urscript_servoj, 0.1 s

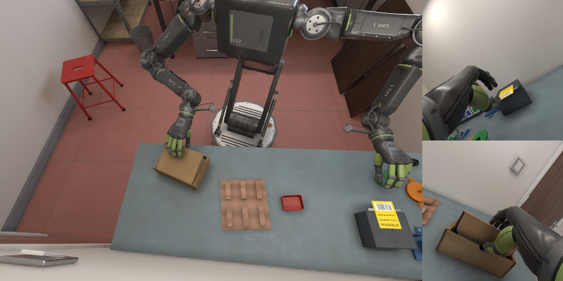R joints 51 39 -72 111 -10 -64 85, 572 -98 98, 57 14 -81, 82 -2 58, 46, tips 15 16 124, 21 77 125, 4 77 125, -13 77 122, -28 79 110. L joints 31 98 -79 103 -59 -53 158, 437 596 120, 74 27 -61, -57 -21 -79, 23, tips 15 -28 124, 23 -66 125, 6 -65 125, -10 -40 66, -21 -39 59. Torso joints 372. Base. Camera 806 186 813, -40 -25 -88, -39 92 -8
servoj([0.8868, 0.6721, -1.2638, 1.9376, -0.1732, -1.1091, 1.4900]) # right
rq_move(134) # right
set_thumb([0.015, 0.016, 0.124]) # right
set_index([0.021, 0.077, 0.125]) # right
set_middle([0.004, 0.077, 0.125]) # right
set_ring([-0.013, 0.077, 0.122]) # right
set_little([-0.028, 0.079, 0.110]) # right
servoj([0.5438, 1.7161, -1.3752, 1.7919, -1.0225, -0.9182, 2.7502]) # left
rq_move(194) # left
set_thumb([0.015, -0.028, 0.124]) # left
set_index([0.023, -0.066, 0.125]) # left
set_middle([0.006, -0.065, 0.125]) # left
set_ring([-0.010, -0.040, 0.066]) # left
set_little([-0.021, -0.039, 0.059]) # left
set_torso([0.372])
set_base([0.000, 0.000, 0.0000])

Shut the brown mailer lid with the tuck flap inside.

servoj([0.9265, 0.6585, -1.2589, 1.9453, -0.0399, -1.1688, 1.4228]) # right
rq_move(96) # right
set_thumb([0.014, 0.009, 0.124]) # right
set_index([0.021, 0.085, 0.125]) # right
set_middle([0.003, 0.086, 0.125]) # right
set_ring([-0.013, 0.085, 0.122]) # right
set_little([-0.027, 0.087, 0.110]) # right
servoj([0.5329, 1.6435, -1.3914, 1.7124, -1.0756, -0.9817, 2.7893]) # left
set_thumb([0.015, -0.027, 0.124]) # left
set_ring([-0.010, -0.040, 0.065]) # left
set_little([-0.021, -0.039, 0.060]) # left
